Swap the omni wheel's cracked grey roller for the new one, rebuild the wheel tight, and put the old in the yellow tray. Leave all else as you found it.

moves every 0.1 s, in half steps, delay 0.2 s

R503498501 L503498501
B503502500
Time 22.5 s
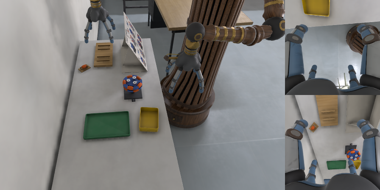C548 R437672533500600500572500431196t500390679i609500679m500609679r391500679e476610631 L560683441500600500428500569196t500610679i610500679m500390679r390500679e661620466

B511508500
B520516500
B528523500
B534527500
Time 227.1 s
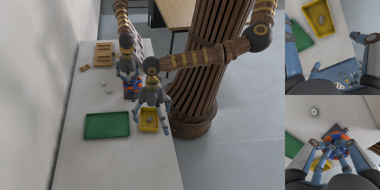C548 R482716474500600500600500492017t500482677i519499678m501518677r482501677e478626578 L517702396506599484592501540148t500584679i646500658m500416679r354500657e614603418

R503496501500602500500
R503496503500602500500e537538497
R503496503501602502500
R504496500501604502500
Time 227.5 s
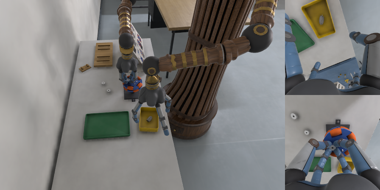C548 R482716474500600500564500423017t500482677i519499677m501518677r482501677e486636579 L517701396506599484592501540148t500584679i646500658m500416679r354500657e614603418

R504494500498606501500e542536493
R504494500498608501500
R504496500501608502500
R504494500501606502500i481502489r518497490e541528485
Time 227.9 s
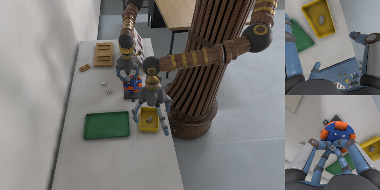C548 R482716474500600500487500401017t500482677i519499677m501518677r482501677e496645579 L517701396506599484592501539148t500584679i646500658m500416679r354500657e613603418

R504494500498606501500
R504494500498606501500
R503494501501604502500e534516481
R504496500501602502500
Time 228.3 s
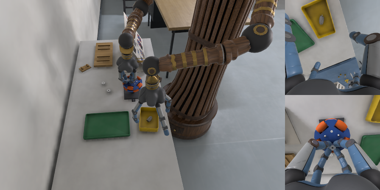C548 R482716474500600500418500443017t500482677i518499677m501518677r482501678e507652577 L517702396506599484592501540148t500584679i646500658m500416679r354500657e613603418

R503494501498600501500
R503494501498600501500e528510483
R502494499501602502500
R502494499501602502500
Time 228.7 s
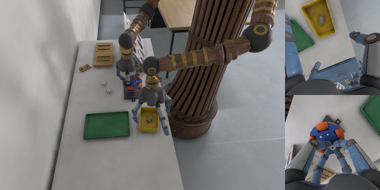C548 R483716474501600500402501519017t500482677i519500678m501518677r483501677e515656574 L517702396506599484592501540148t500584679i646500658m500416679r354500657e613603418

R503494501499602503500e520508484
R503494501499590503500t500506497i490501495m499491495r509498495
R503494501500570500500t500501500i499500500m500499500r500500501
R503494501500546500500t500499500i501500500m500501500r499500500
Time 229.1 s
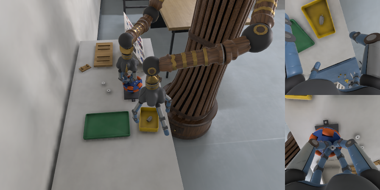C548 R483716474500600500444500583017t500482677i519499678m501518677r482501678e521658572 L517702396506599484592501539148t500584679i646500658m500416679r354500657e613603418

Rt500499499i501500499m500501499r498500499
Rt500499499m500501499r499500499
hold
R501500502500500500500
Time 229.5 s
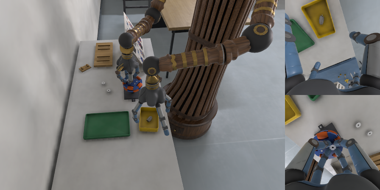C548 R483716474500600500469500595021t500480678i521499678m501521678r481501678e522659571 L517701396506599484592501540148t500584679i646500658m500416679r354500657e613603418

R501496502500476500500
R501488502500434500500e474490503
R501488502498406501500e464486507
R499492503500398500500i499500500e464484507
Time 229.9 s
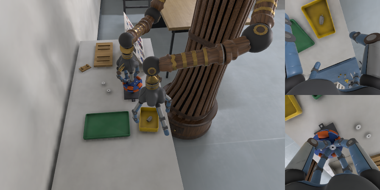C548 R483715474500600500448500585022t500480677i521499678m501521677r480501678e520658571 L517702396506599484592501539148t500584679i646500658m500416679r354500657e613603418

R501496502500398500500r499500500e463482505
R501498502500398500500t500499501i501500501m499501501r498499501
R501500504502398499500t500498501i502500501r497499501
R501498502502398499500t500498501m499502501e457478505
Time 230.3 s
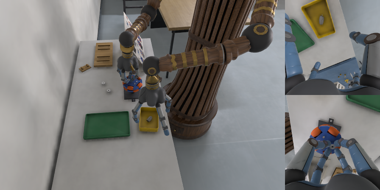C548 R483714474499600500402499522022t500479677i521499678m501521678r480501678e514655574 L517701396506599484592501540148t500584679i646500658m500416679r354500657e613603418

R501498502499398498500t500498501
R499498503499396498500e452472507
R501498502500394500500i501501500
R501496502502392499500
